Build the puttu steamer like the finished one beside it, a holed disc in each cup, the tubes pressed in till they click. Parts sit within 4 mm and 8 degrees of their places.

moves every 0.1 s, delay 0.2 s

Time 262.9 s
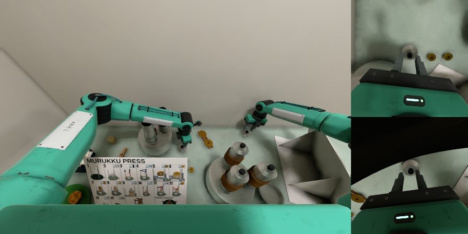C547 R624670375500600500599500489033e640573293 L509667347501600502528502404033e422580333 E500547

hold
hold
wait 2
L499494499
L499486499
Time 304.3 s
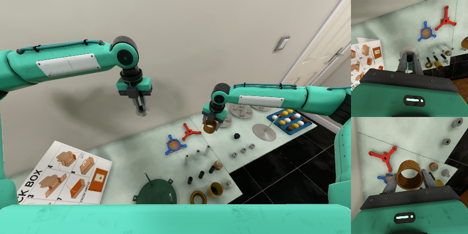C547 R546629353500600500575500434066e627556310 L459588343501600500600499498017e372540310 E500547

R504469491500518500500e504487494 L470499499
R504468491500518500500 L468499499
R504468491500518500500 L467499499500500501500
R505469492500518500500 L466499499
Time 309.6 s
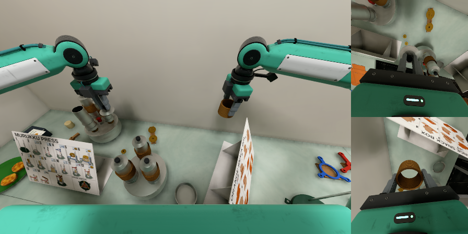C547 R552589344499600500503500400066e632538299 L422587343499600500600501498017e348546287 E500547

B512545524
B514552528
B515557530
B516560532
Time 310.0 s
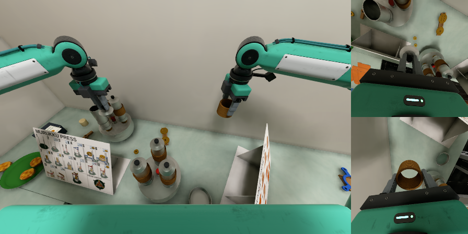C547 R551588344500600500504500400066e637538297 L421588343500600500600500498017e353546286 E500547

B516561533
B516561534
B515558532
B514554529
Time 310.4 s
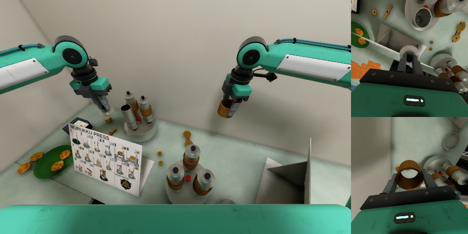C547 R552588343500600500504500400066e638538296 L422588343500600500600500498017e354546286 E500547

B513547526
B511538521
B508528516
B505518510
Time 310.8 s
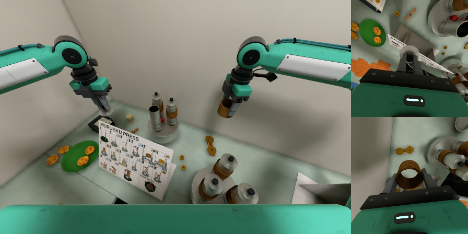C547 R553588343500600500504500400066e636538298 L423588343500600500600500498017e352546285 E500547

hold
hold
hold
hold
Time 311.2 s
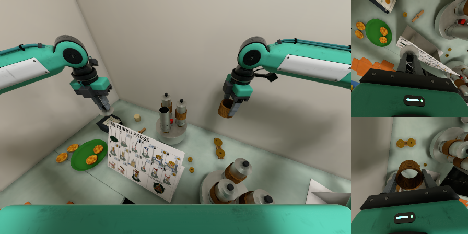C547 R553588343500600500504500400066e635538298 L423588343500600500600500498017e351546286 E500547

hold
hold
hold
hold
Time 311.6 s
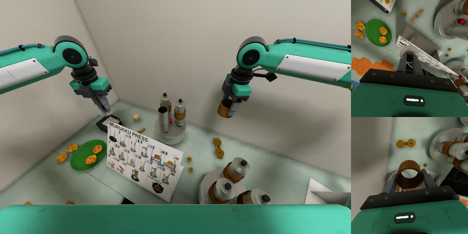C547 R552588343500600500504500400066e634538299 L422588343500600500600500498017e350546286 E500547

hold
hold
hold
hold
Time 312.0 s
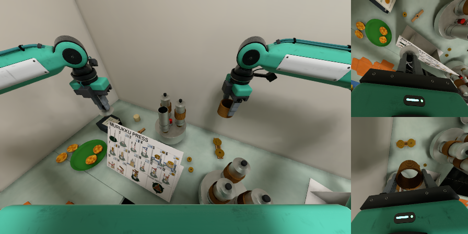C547 R552588343500600500504500400066e634538299 L422588343500600500600500498017e350546286 E500547

R494500501500498500500
R487500503500495500500
R476500506500491500500
R466500509500487500500
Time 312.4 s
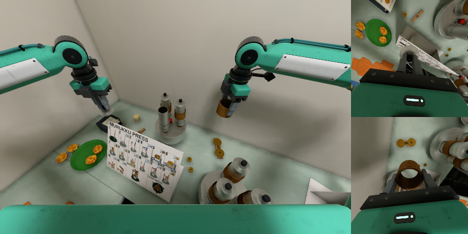C547 R549588344500600500507500400066e632538301 L422588343500600500600500498017e350546286 E500547

R458500511500484500500
R455501512500482500500e462496530
R455501512500482500500e460496528
R455500511501483501500e459499526
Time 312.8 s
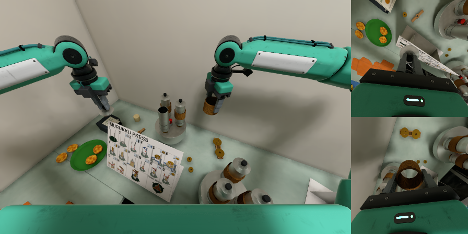C547 R534589349500600500527500404066e622537310 L422588343500600500600500498017e350546286 E500547

R455501511501483501500e458501524
R456501512500482500500
R456501512500482500500
R456502512501483501500
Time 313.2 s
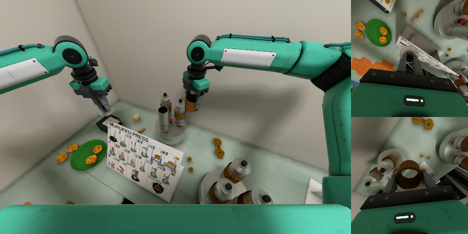C547 R514590354500600500552500415066e604535322 L422588343500600500600500498017e350546286 E500547

R456504512501483501500
R457507512500483501500e455506513
R462512511500484500500
R469516508501485500500
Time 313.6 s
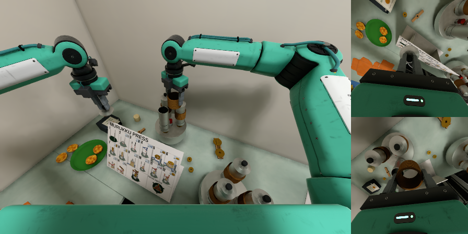C547 R494591360500600500573500432066e584538330 L422588343500600500600500498017e350546286 E500547

R481516504501489501500
R493512502501494501500
R500506500
R502501498500499500500
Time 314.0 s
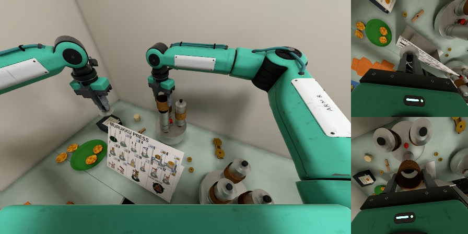C547 R482598364500600500585500447066e571542333 L422588343500600500600500498017e351546286 E500547

R501499498
hold
R501499499
L501499499
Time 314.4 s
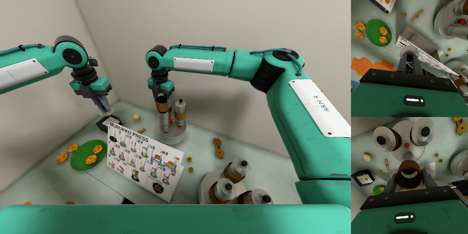C547 R481600364500600500586500449066e570543333 L422588343500600500600500498017e350546286 E500547

hold
R502499499
R502499499
hold
hold
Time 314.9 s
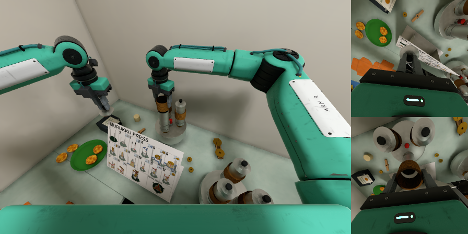C547 R482600364500600500586500448066e570543333 L422588343500600500600500498017e350546286 E500547

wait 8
R500499498
hold
hold
hold
R502499499
hold
hold
hold
hold
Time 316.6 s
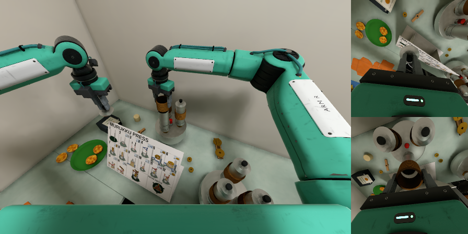C547 R482600364500600500586500448066e570543333 L422588343500600500600500498017e350546286 E500547

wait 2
R500504499500500501500
R498509499499500501500
R499508499
R500505499
R501504499
